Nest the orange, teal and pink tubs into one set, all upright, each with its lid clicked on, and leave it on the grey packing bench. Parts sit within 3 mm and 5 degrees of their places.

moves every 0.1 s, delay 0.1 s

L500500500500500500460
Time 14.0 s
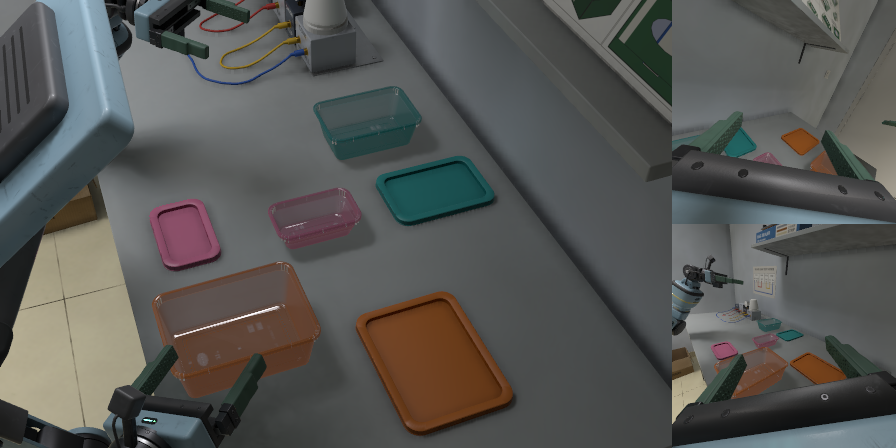C544 R466694398538507592588467466110e416759324 L459679535590507457457495410110e370741560

L499503499501501501460
L498506498502502501460
L495514496503504502460
L492522493505507504462
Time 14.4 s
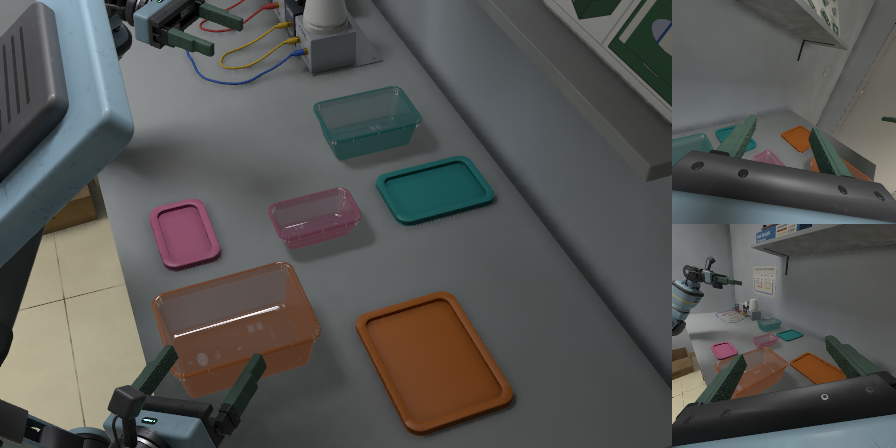C544 R466694398538507592588467466110e416759324 L458681535589509455455496411066e370741560

L489530491508510506500
L487535489509512508500
L486538488509513508500
L486539488510513508500
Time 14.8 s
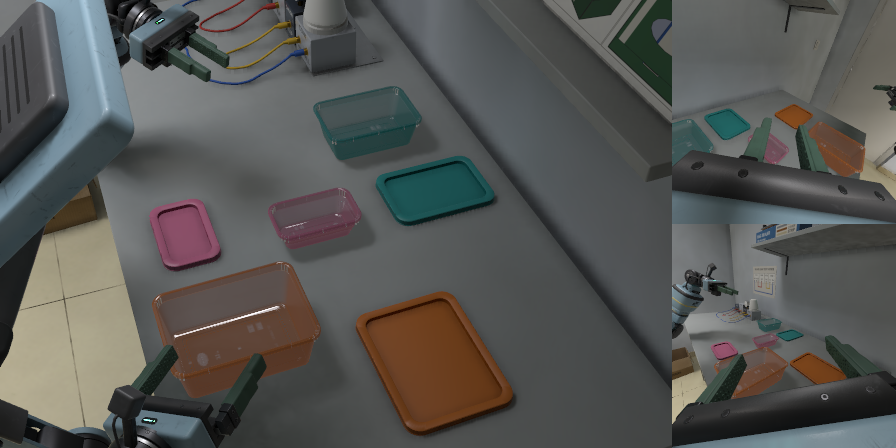C544 R466694398538507592588467466110e416759324 L453694530580523444442501418035e367745557

L486539488510512508500
L486538488510512508500
L485538488510513508500
L485538488510513508500
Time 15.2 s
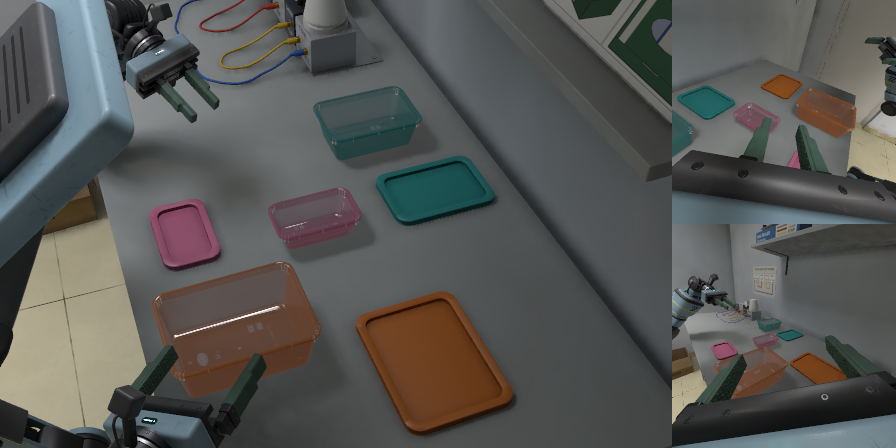C544 R466694398538507592588467466110e416759324 L447710525565540435428504431035e363747554

L485539489510513508500
L486539489510512508500
L486539488510512508500
L485538488510513508500
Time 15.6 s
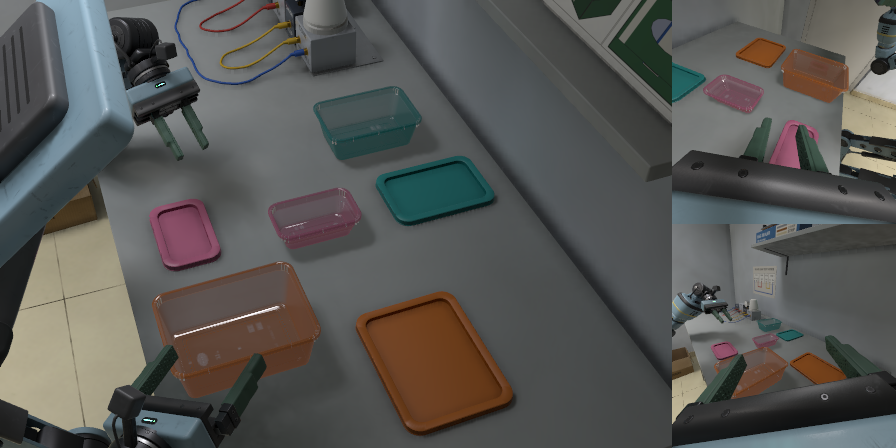C544 R466694398538507592588467466110e416759324 L441727520547556431416504446035e359748553

L486536489509512507500
L487532491508510506500
L490525493506508505500
L494516495504505504500
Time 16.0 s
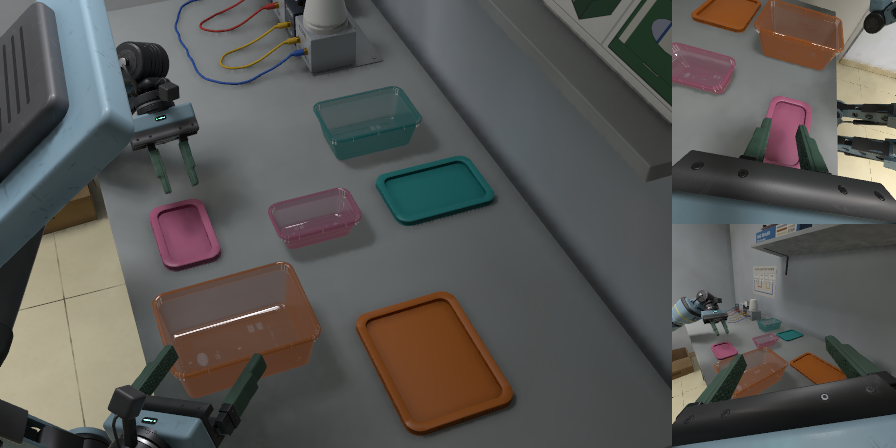C544 R466694398538507592588467466110e416759324 L435742516529568433408501461035e355747552

L497508497502503502500
L499502499501501501500
L500500500
hold
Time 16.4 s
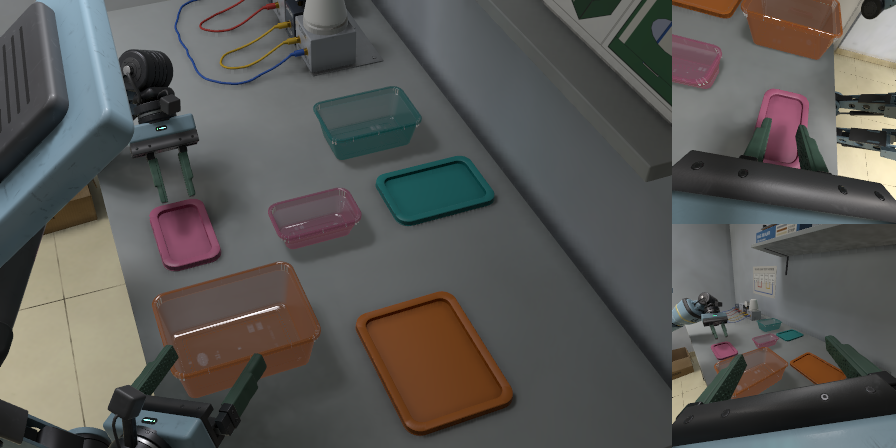C544 R466694398538507592588467466110e416759324 L434745515524571434406500465035e355746553

hold
L500502499
L500506497
L501513492
L502520488
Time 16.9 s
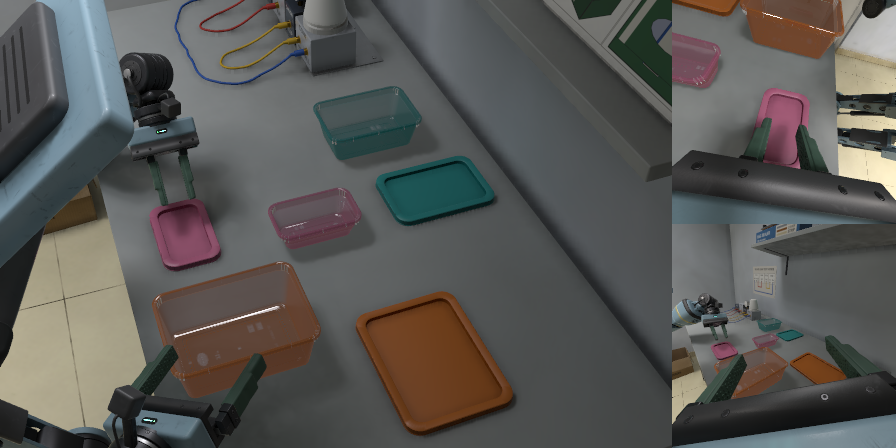C544 R466694398538507592588467466110e416759324 L434746514525571434406500465035e355747552

L501524486
L501525488
L501521492
L501515496
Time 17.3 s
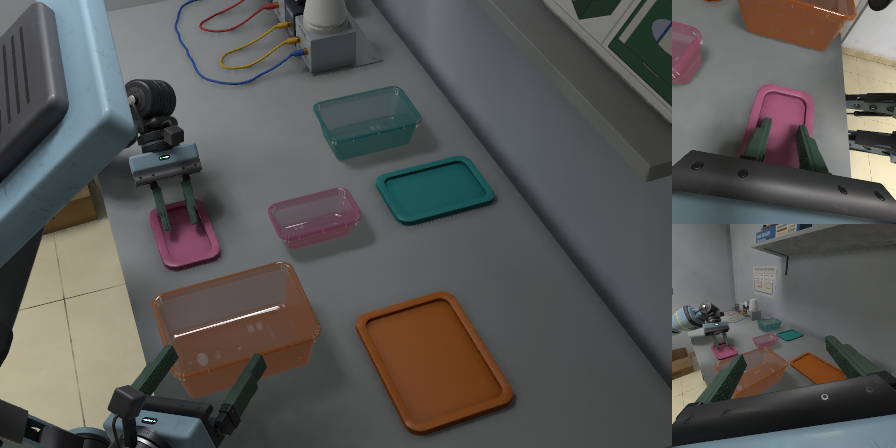C544 R466694398538507592588467466110e416759324 L435756508524571434406500465035e352750549

L500510499
L500509500
hold
L500510500501500501521
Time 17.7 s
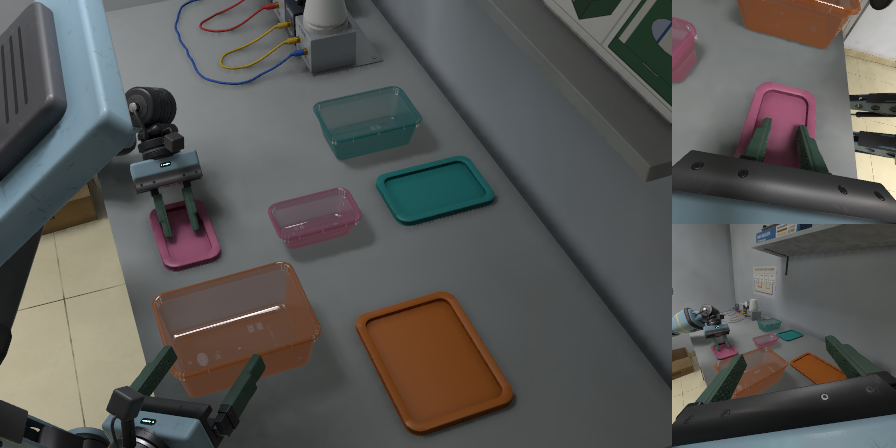C544 R466694397538506592588467466110e416759324 L435758508525570433406500465035e351751547

L500511500
hold
L498512499
hold
L498512500
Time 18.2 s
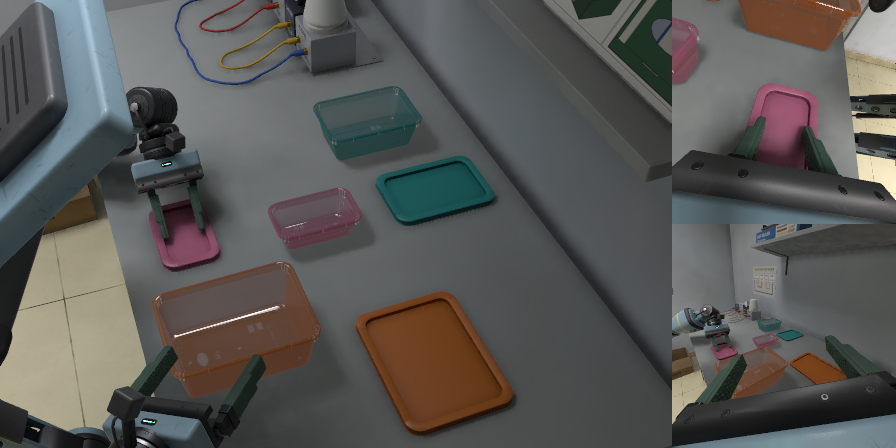C544 R466694397538506592588467466110e416759325 L435758508526569432406500465050e351751547

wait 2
L498510499
L498506499
L500499499503499501500
L502489499502498501500
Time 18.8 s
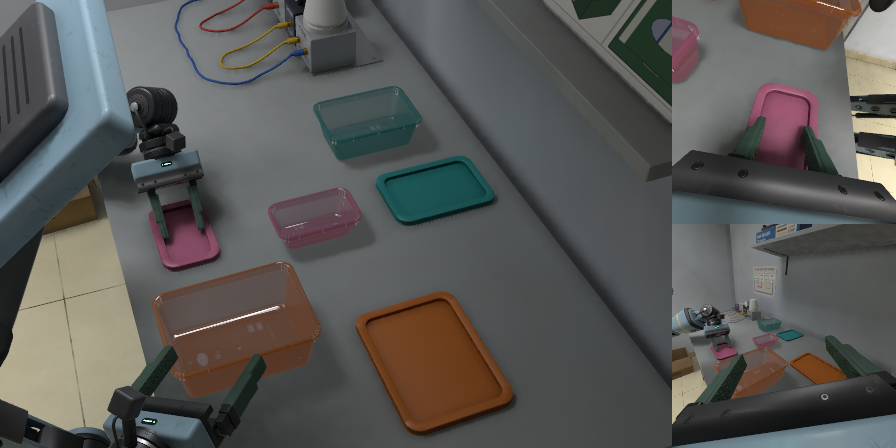C544 R466694398538507592588467466110e416759325 L435758508525569433406500465050e351751547

L508480500501494500500
L514476501501489499500
L520477503500485499500
L525478505500483500500
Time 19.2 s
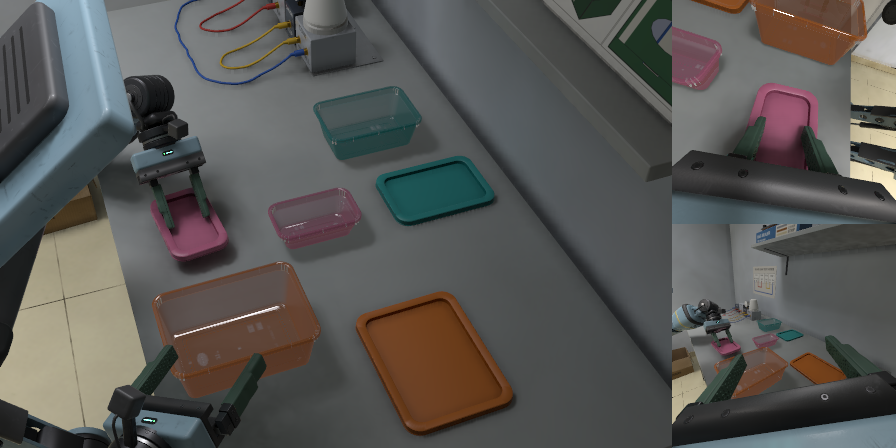C544 R466694398538507592588467466110e416759324 L439750508533571437411500454050e354750550

L529480507500481500500
L531481508500481499500
L531481508500481499500e523492511
L532481507500481500500
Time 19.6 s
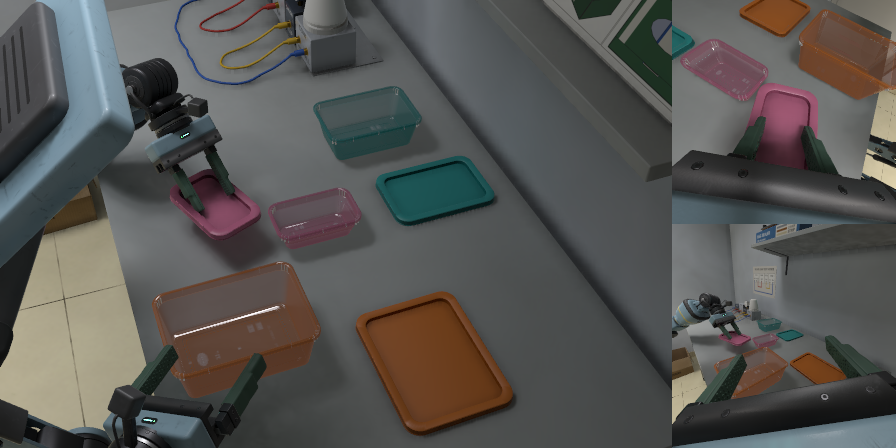C544 R466694398538507592588467466110e416759324 L450742510547570447425501434050e362747555

L532480505499480499500
L531481503499480499500
L530483500500481499500
L530486498500481500500
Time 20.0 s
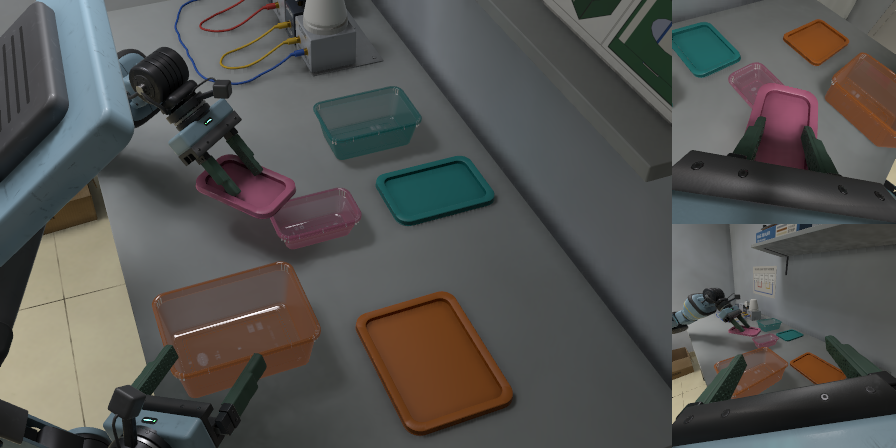C544 R466694398538507592588467466110e416759325 L465733513562570465450501413050e374740561

L529492494500481500500
L527499492500480499500e534482505
L523506489499480499500
L520511486499481499500
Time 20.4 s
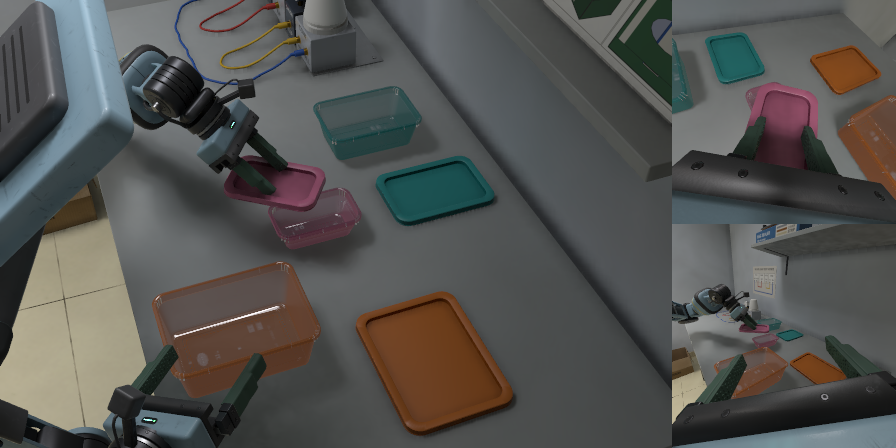C544 R466694398538507592588467466110e416758325 L476731511569570482473502404050e388728566

L515514485500481500500
L510515485500481500500
L504514486500481499500
L499514488500481499500e526513479
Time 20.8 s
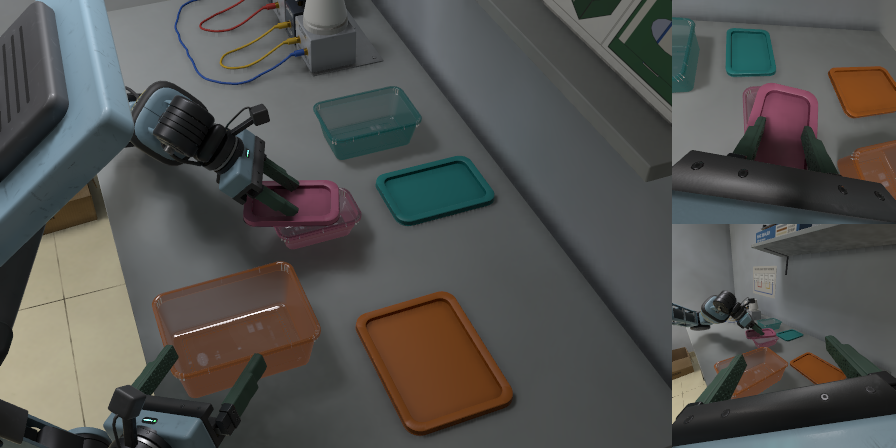C544 R466694398538507592588467466110e416759325 L484737504572569504505501400050e404737558

L497514491500482500500e523503486
L497512493500484500500e520499489
L498509496500488500500e515499492
L498506497500492500500e510498495
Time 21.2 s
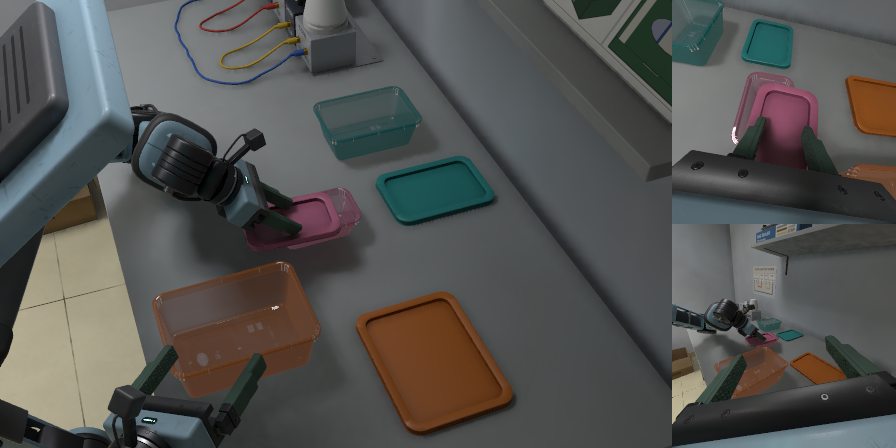C544 R466694398538507592588467466110e416759324 L483742500569569522530501405050e414740550

L499503499500496500500e505498498
L500501500
hold
hold
hold
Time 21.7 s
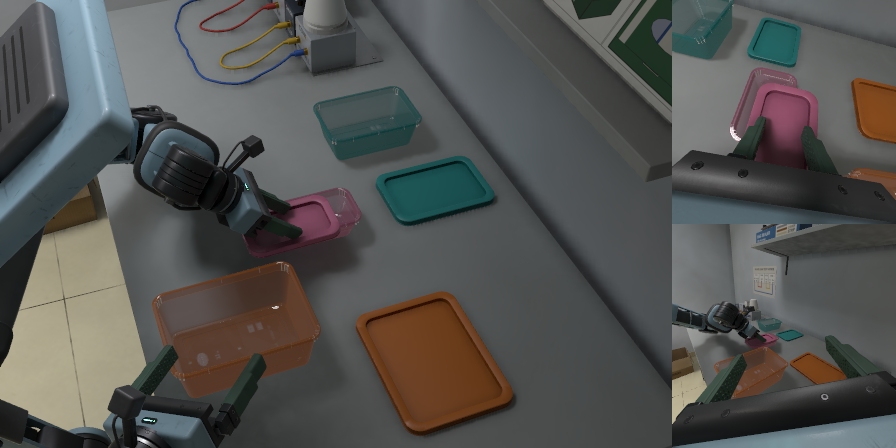C544 R466694398538507592588467466110e416759324 L482743500568569526535501406050e417739549

L502500503e499496504
L505501507e498491508
L510502512e496485513
L512503514499500500500e494481515
L510503513e494482513
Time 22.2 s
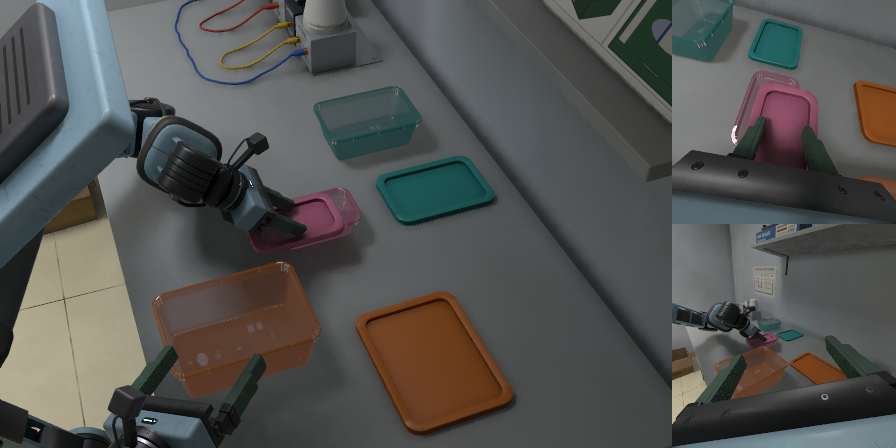C544 R466694398538507592588467466110e417759324 L484744502568569526535501406050e416736552

L507502509e496488508
Le498495504
L501500501
hold
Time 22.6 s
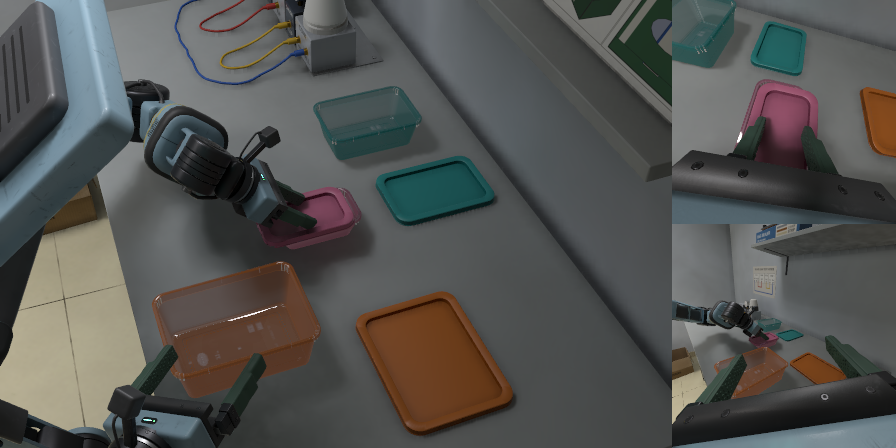C544 R466694398538507592588467466110e416759324 L488745507568569526535500406050e414731556

hold
L502500503
L504500506
L507500509
L509500511500500501500
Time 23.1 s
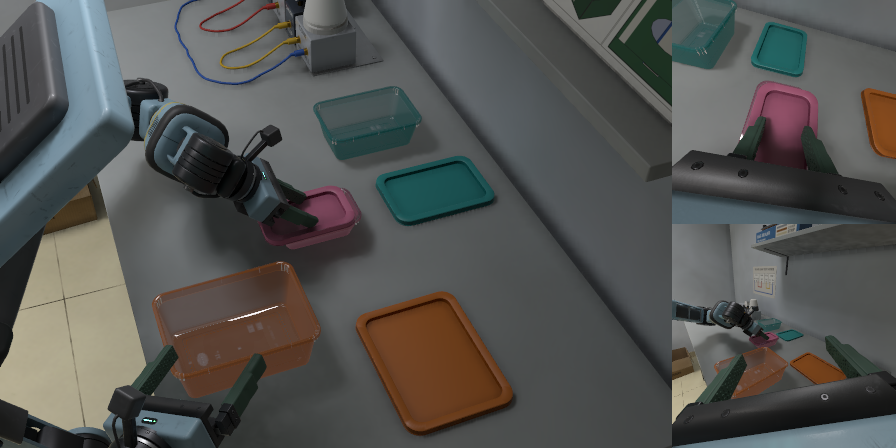C544 R466694398538507592588467466110e416759325 L489745508568569526535500406050e413730557

L508501509
L505503506
L502504503
L501503501
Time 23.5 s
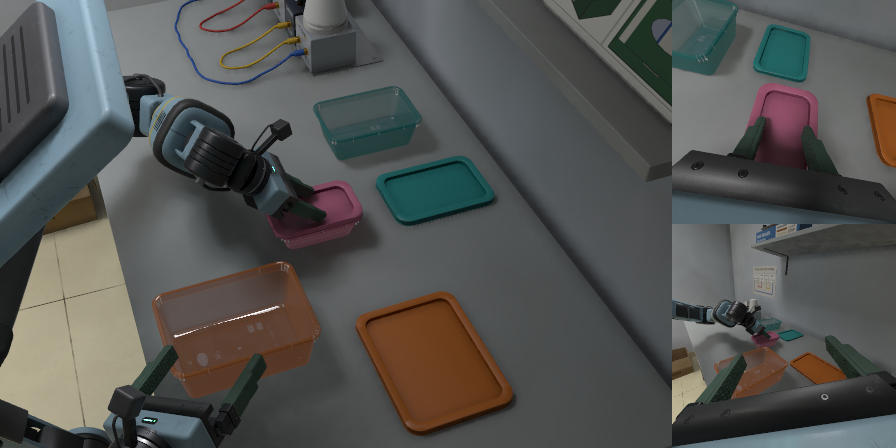C544 R466694398538507592588467466110e416759325 L492745511567570526535500406050e412729558

L501503500
hold
L500502500
L500503500
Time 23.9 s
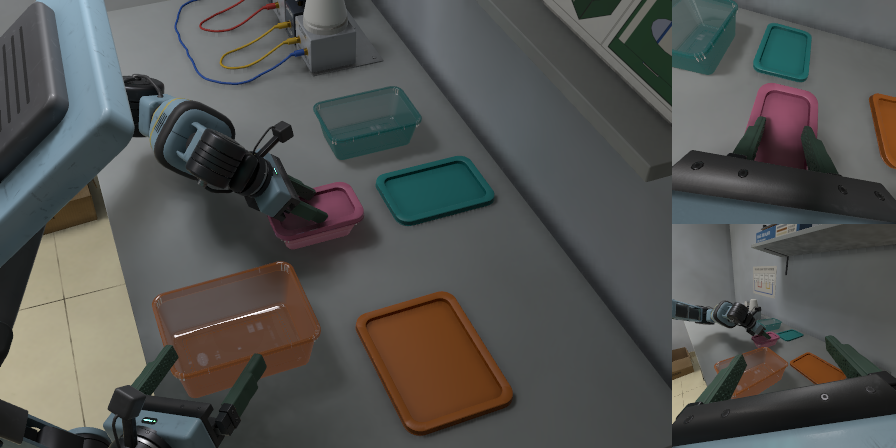C544 R466694398538507592588467466110e416759325 L492746512567570526535500406050e412729558

L500505500
L500505500
hold
hold
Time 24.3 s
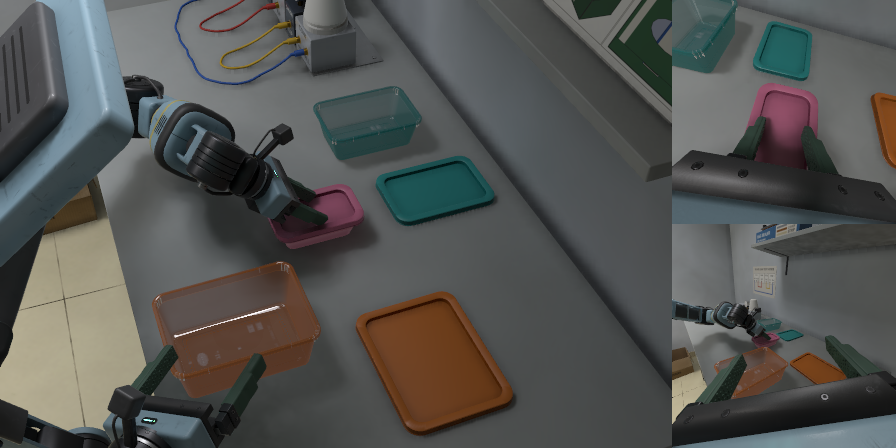C544 R466694398538507592588467466110e416759325 L492748512567569526535500406050e411730558

L500504500
L500506500
L500509500500500501500
L500513500500500503500
L500517500
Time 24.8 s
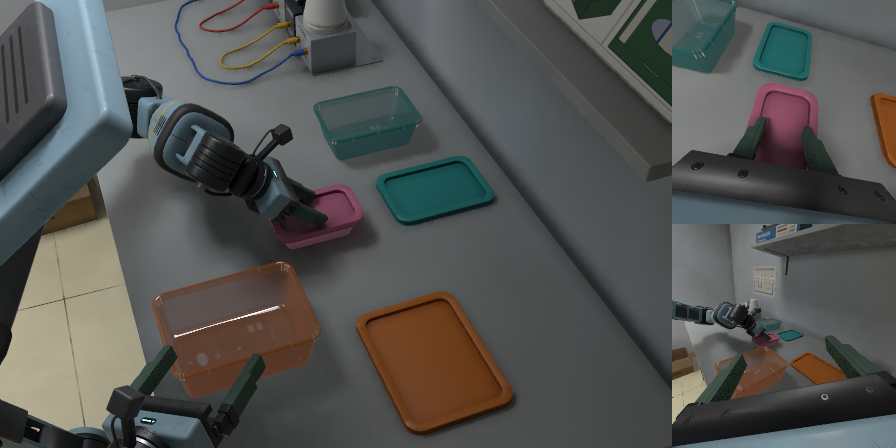C544 R466694397538506592588467466110e416759325 L492748512568569525535500406050e411730558

L500520500499500504500
L500522500
L499523500499500505500
L499523500
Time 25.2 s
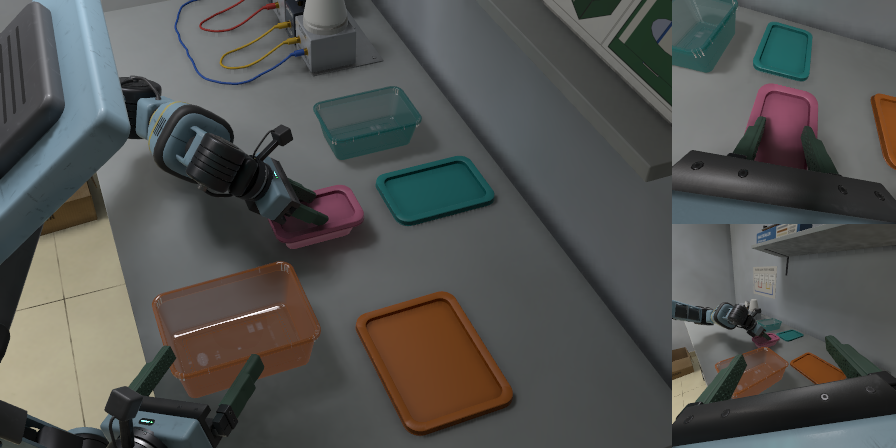C544 R466694397538506592588467466110e416759325 L492748512568569526536500407050e411730558

hold
hold
L500520500
L500516500499500505500
L500508501500500504500
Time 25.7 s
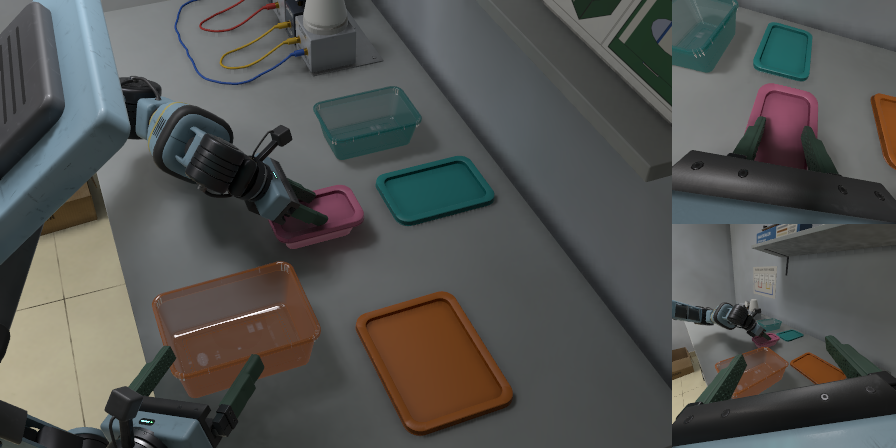C544 R466694397538506592588467466110e416759325 L492748512568568526536500407050e411730558

L500498502500500503500
L502487508500500501500
L504475516
L505471524
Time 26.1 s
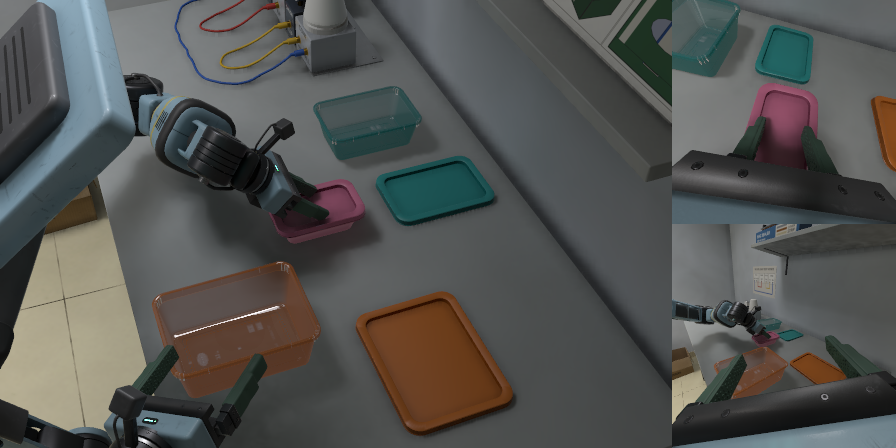C544 R467694398538507592588467466110e416759324 L493745514567569526536500407050e411729559

L507472532500500500500
L508474538e483475517
L509476541500500499500e482473516
L509479542
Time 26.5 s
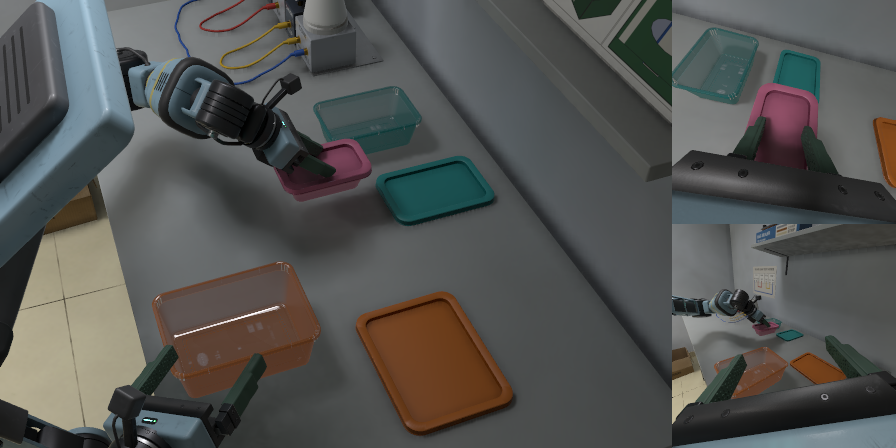C544 R466694398538507592588467466110e416759324 L496733528567569526536500407050e407720564

L509484543
L510491545
L510496546501500499500
L509499543
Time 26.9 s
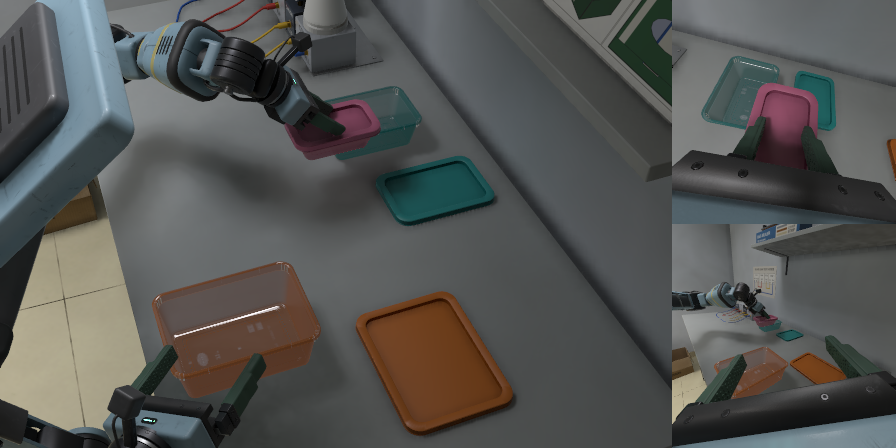C544 R466694398538507592588467466110e417759324 L499727544568569526535500406050e399711569

L507499536
L505500525
L504500516
L502500507
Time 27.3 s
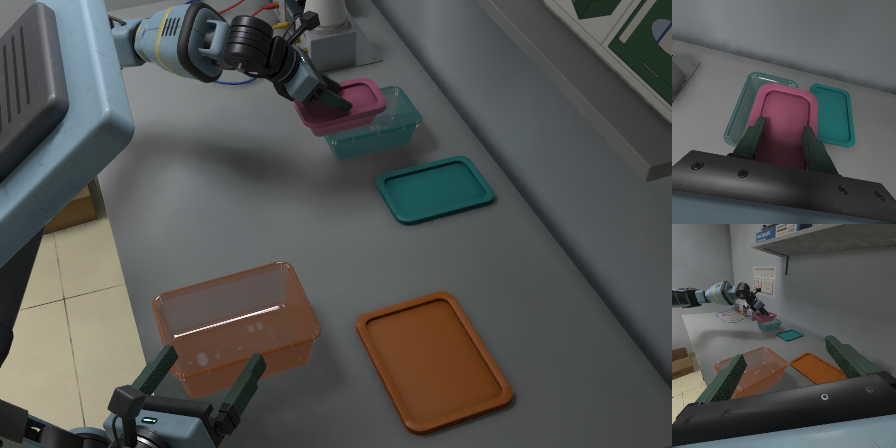C544 R466694398538507592588467466110e416759324 L503727560568568526535500406050e394707571

hold
hold
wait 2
L503501503
L506501506
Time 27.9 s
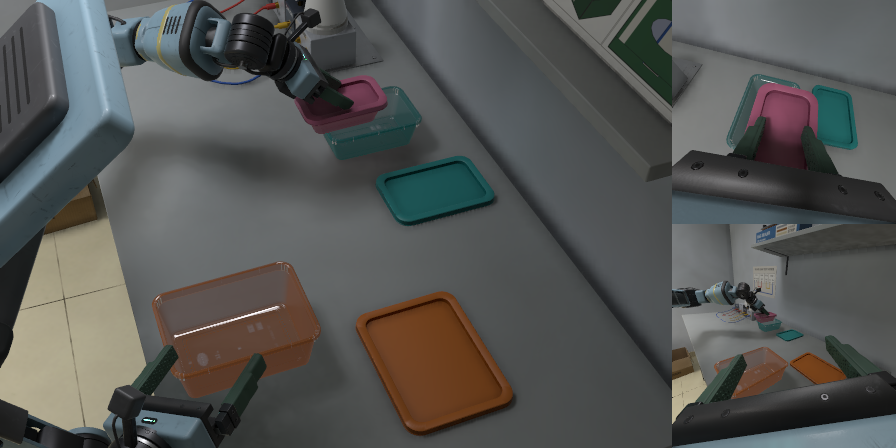C544 R466694398538507592588467466110e416759324 L503727562568568526535500406050e394707571

L512501512
L517502518
L520505521
L520508521500501500500
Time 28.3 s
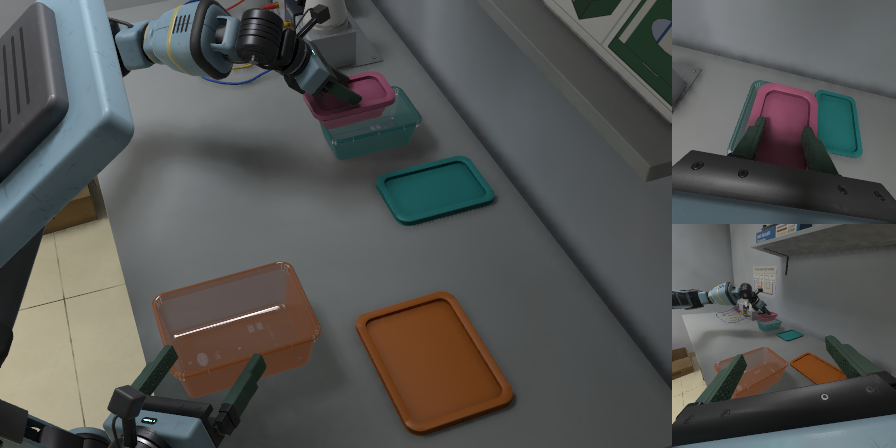C544 R466694398538507592588467466110e416759324 L508728567568568526535500406050e398710570

L516515516
L510522511500500500500
L505528505
L501531502
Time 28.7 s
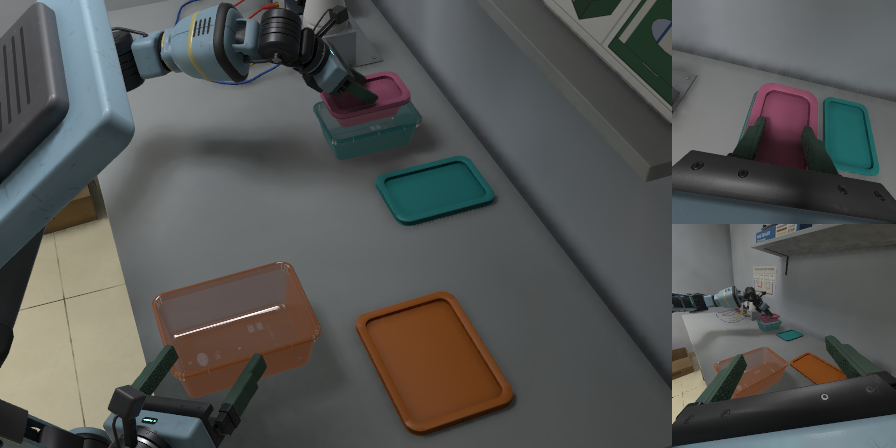C544 R466694398538507592588467466110e416759324 L515734574568569525535500406050e402714568

L500529500500500500500
L499523500
L500515500
L500509500
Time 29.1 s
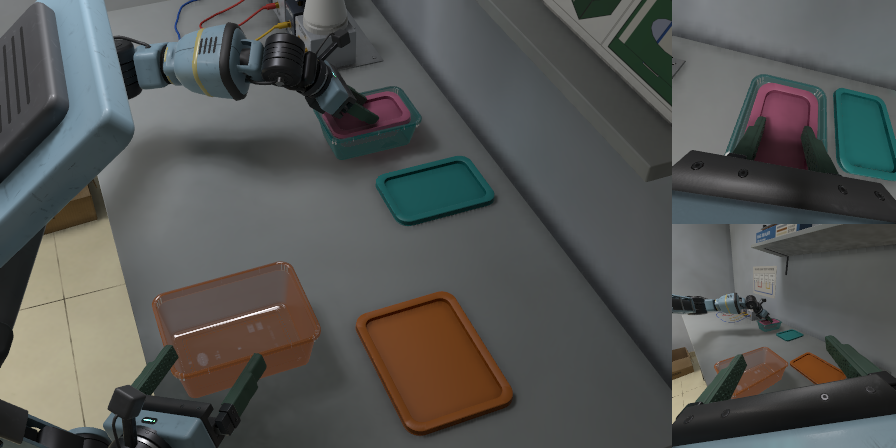C544 R466694398538507592588467466110e416759324 L515745574568569525535500406050e401717567

L500505500
hold
hold
hold
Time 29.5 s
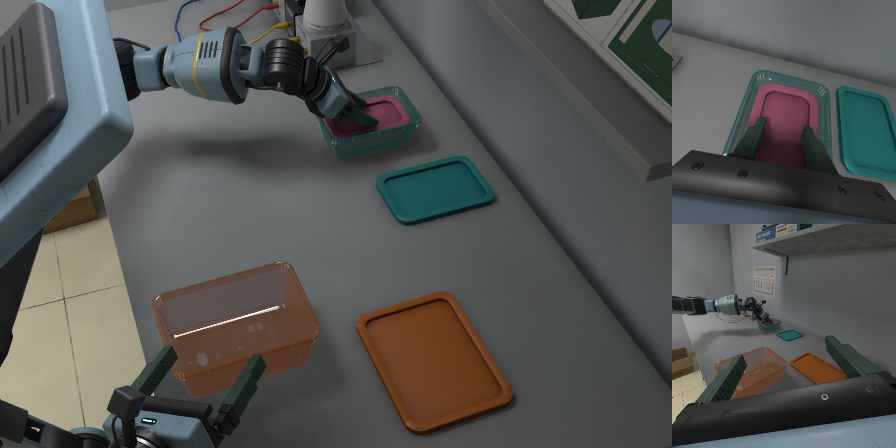C544 R466694397538507592588467466110e416759324 L515747574569568525535500406050e401718567

L499505499500500501494
hold
hold
L500504500
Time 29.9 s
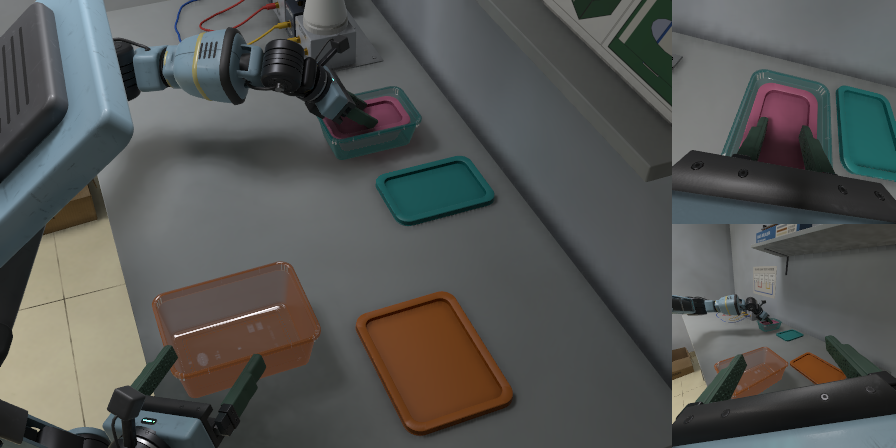C544 R466694397538507592588467466110e416759324 L515747574569568525535500406044e401718567

hold
L500501500
L500498500
L501490500
L502482498
L505480491
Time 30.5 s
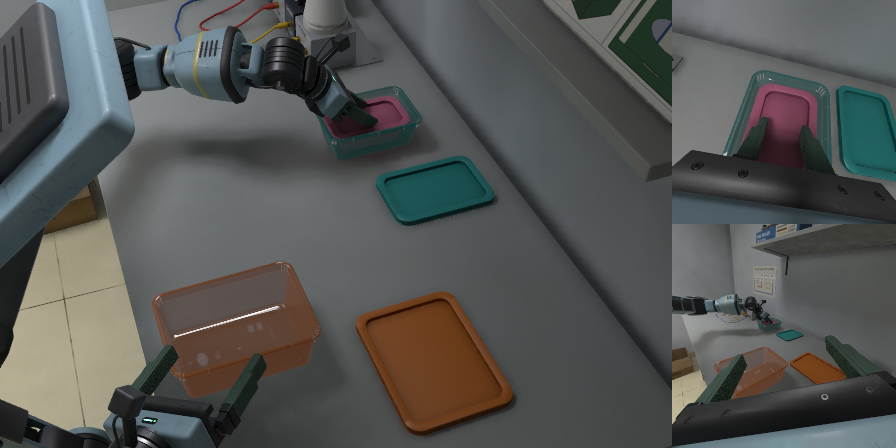C544 R466694398538507592588467466110e416759324 L515746574568569525535500406044e401718567

L510484482500500499525
L516490471501500498500e519505491
L521495463501500498500
L524498458501500498500
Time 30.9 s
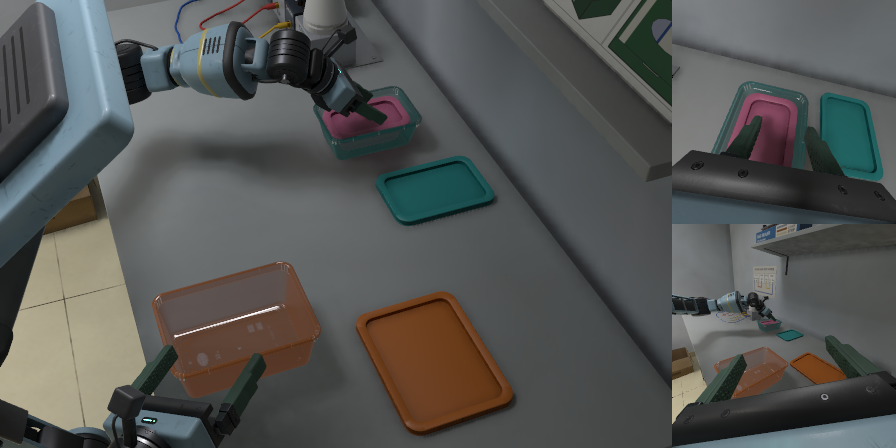C544 R466694398538507592588467466110e416759324 L519739567569568525535500406067e407718565

L525501456501500498500
L525504456501499498500
L525508457501499497500
L522511461
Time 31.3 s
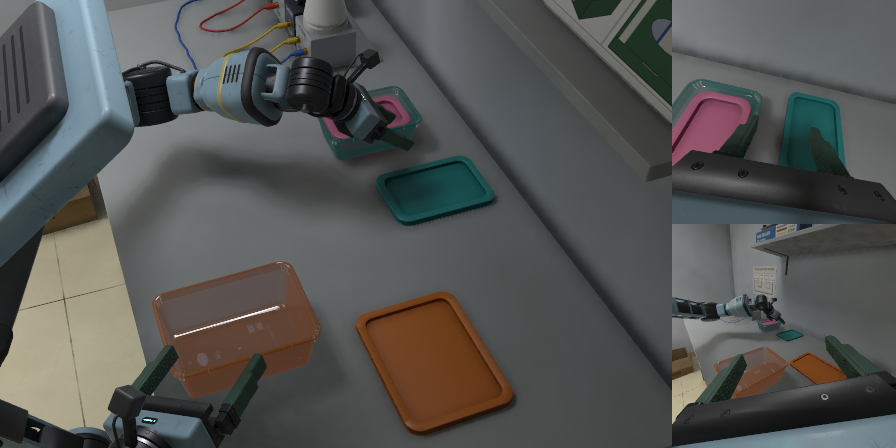C544 R466694398538507592588467466110e416759325 L530739549571566527535500406069e420724556

L518513467501500498500
L512510477
L507507487
L503502495
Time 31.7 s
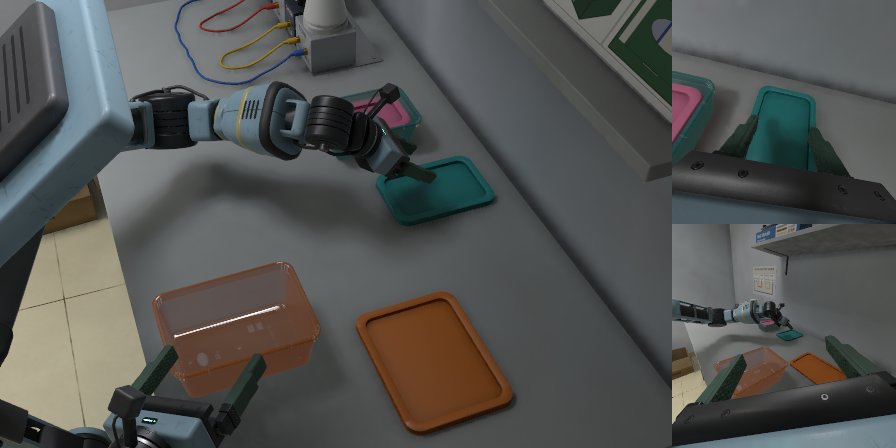C544 R466694398538507592588467466110e416759325 L537744535572563528536500407069e428729547

L501501498
hold
hold
L502504501
